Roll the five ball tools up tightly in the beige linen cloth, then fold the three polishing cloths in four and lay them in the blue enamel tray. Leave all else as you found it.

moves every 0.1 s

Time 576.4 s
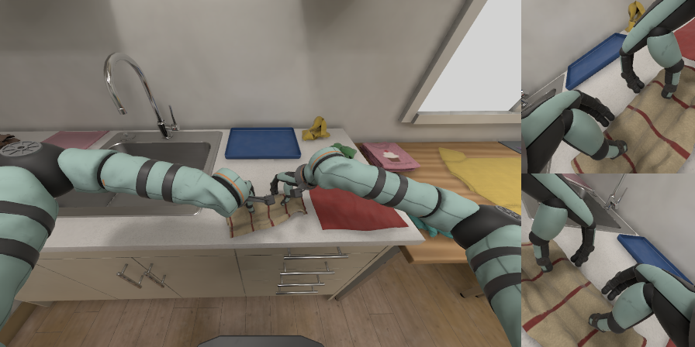C544 R511605336480597489452500588033t513517605i518562605m503562605e598573289 L490605330522597502508500400033t512483605i518438605m504438605e409547302 E500535

R501495499t500499500i500501500m500501500 L499495499t500501500i500499500m500499500
R503494499500500499500t500495500i500505500m500504500 L497494498500499500500t500505500i500496500m500496500
R505493500499501499500t500499500i500501500m500501500 L495493497499499500500t500501500i500499500m500499500
R506493501499502499500t500495500i500505500m500504500 L493493497498499500500t500505500i500496500m500496500
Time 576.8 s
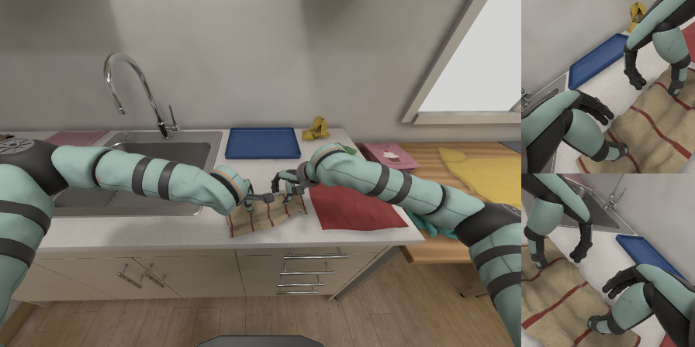C544 R512603336481597489452501588039t513513605i518566605m503566605e598571289 L489603329522597501509499400040t512487605i518435605m504434605e408545302 E500535

R507493502499501499500t500499500i499500500m500501500 L492493497498498500500t500501500i500499500m500499500
R507493502499501499500t500495500i500504500m500505500 L492493496t500505500i500495500m500496500
R507493501499502498500t500499500i500501500m500501500 L492493497499499501500t501501500i500499500m500499500
R508494501499502498500t500495500i500505500m500505500 L492495496499498501500t501505500i500495500m500495500
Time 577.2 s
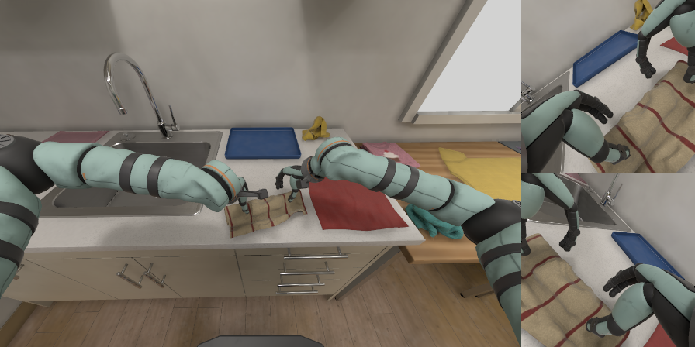C544 R515600338482598488454503589046t513510605i518568605m503569605e600568289 L486600329522598500512497401046t512490605i518431605m504431605e405543300 E500535

R510497502500502498500t500499500i500501500m500501500 L491497495499497501500t500501500i500499500m500499500
R511499502501503498500t500495500i500505500m500504500 L489499495499497502500t500505500i500496500m500496500
R511499502501503498500t500498500i500501500m500501500 L489499495499498502500t500501500i500499500m500499500
R510498502500502498500t500495500i500504500m500504500 L489498495499498502500t500504500i500496500m500495500
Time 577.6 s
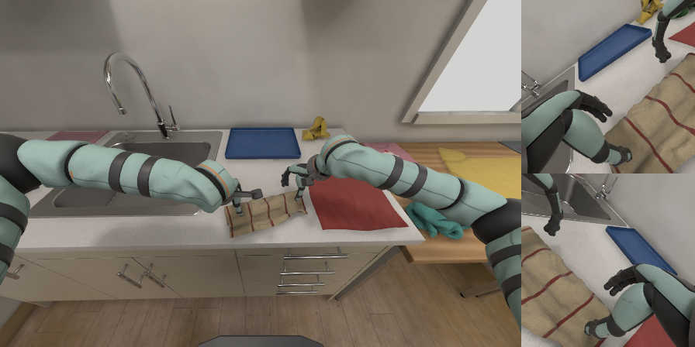C544 R520600339485598489458504591053t512507605i518572606m503572605e602566287 L481600327520598499515496401053t513494605i518428605m504428605e403541299 E500535

R510498502500502498500t500498500i500501500m500502500 L489498495499497502500t500501500i500499500m500498500
R510498502500503498500t500496500i500504500m500504500 L489499495499497502500t500505500i500496500m500496500
R511499502501503498500t500498500i500502500m500502500 L489499496499497502500t500502500i500498500m500499500
R511499502501503498500t500496500i500504500m500504500 L489499495499498502500t500505500i500496500m500496500
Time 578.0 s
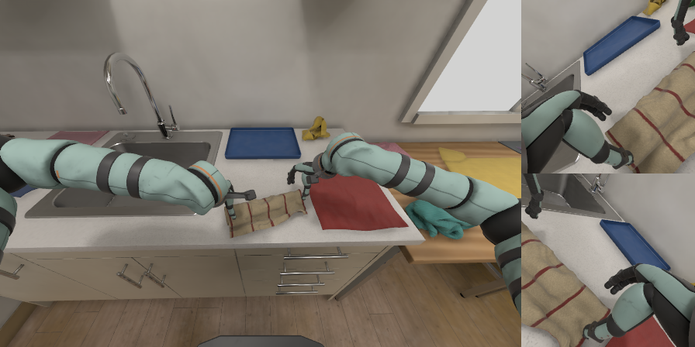C544 R525600340487599490462505592060t512503605i518575606m503576605e604565286 L476600325517599498520495402060t513497605i518425605m503425606e401539297 E500535

R510498501500502498500 L490498495499498502500t500503500
R507498501500501499500 L493498497
L497499498500499501500
hold
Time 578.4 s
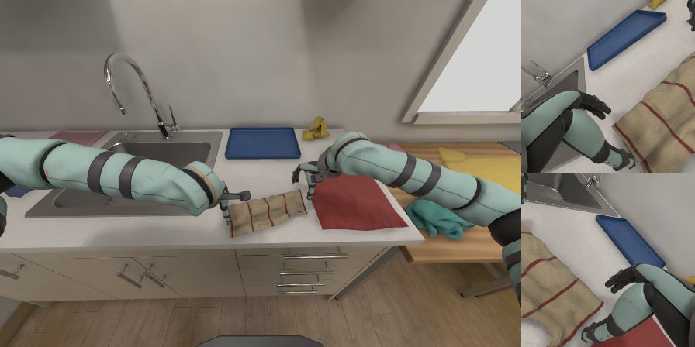C544 R528600341488599490464505593065t512500605i518578606m503578605e605564285 L473600324515599498522495403065t513500605i518422605m503422606e399538297 E500535

hold
R498502498501502498500 L501502499500499501500
R496504497503503498500 L503505499501498503500
R495505497503503498500 L504506500501497504500
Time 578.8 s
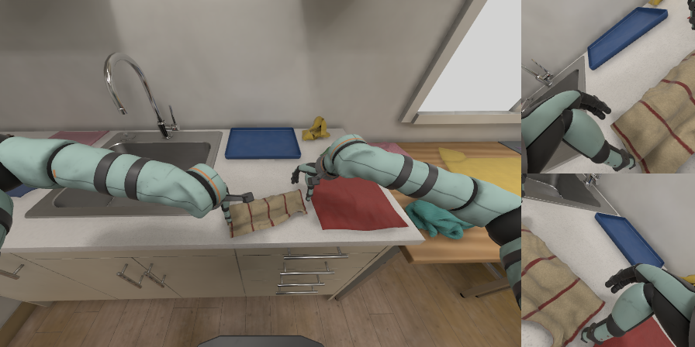C544 R528601341490599492466504594065t512500605i518578606m503578605e605565285 L474602324513599499524496403066t513500605i518422605m503422605e401539298 E500535

R496506497503503497500 L505505500501497503500
R496506497503503497500 L504505500501497503500
R496506496502502498500 L503506500501497503500
R497506497501501499500 L502506500500498502500
